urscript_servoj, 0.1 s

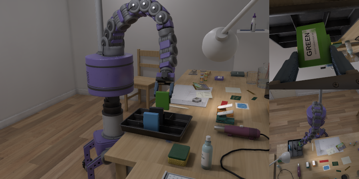R joints 69 19 -14 26 100 -12 -24, 156 -589 135, -43 -62 -65, 82 -57 0, 67. Torso joints 120. Base. Camera -306 -1607 498, 28 92 -29, 95 -30 -3
servoj([1.2088, 0.3377, -0.2476, 0.4465, 1.7527, -0.2010, -0.4187])
rq_move(72)
set_torso([0.120])
set_base([0.000, 0.000, 0.0000])

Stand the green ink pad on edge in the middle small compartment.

servoj([1.2616, 0.3566, -0.2666, 0.4352, 1.7136, -0.2016, -0.3780])
rq_move(99)
set_base([0.000, 0.000, 0.0005])
